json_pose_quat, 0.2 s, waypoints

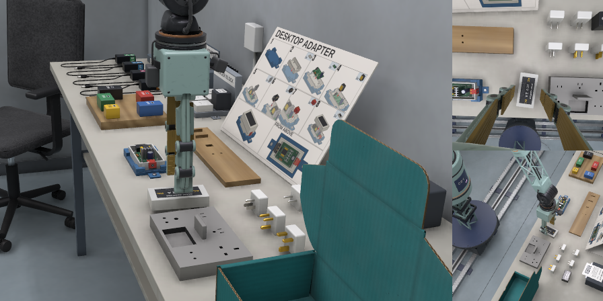R 815 -69 70, 0 0 -100, -11 -99 0, 74. Camera 493 -1105 525, 35 87 -35, 93 -36 4
{"arm": {"position": [0.815, -0.069, 0.070], "rotation": [0.001, -0.998, 0.056, -0.001], "gripper": 0.074}}

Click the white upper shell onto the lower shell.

{"arm": {"position": [0.814, -0.069, 0.057], "rotation": [0.001, -0.998, 0.061, -0.001]}}
